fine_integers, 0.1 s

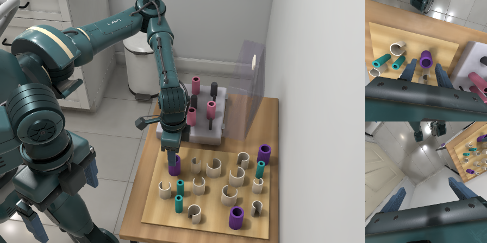R 404 -103 443, 0 0 -100, 0 100 0, 110. L 331 324 89, 0 1 -100, -38 93 1, 48. Base. Camera 765 -342 1040, -36 59 -72, 86 52 0
40385,-10333,44254,28,31409,5,11000,33093,32355,8916,6068,-30788,-96,4793,0,0,0

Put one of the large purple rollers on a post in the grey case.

40398,-10340,44245,36,31408,3,11000,33101,32379,8530,6056,-30775,-86,4793,-23,5,3
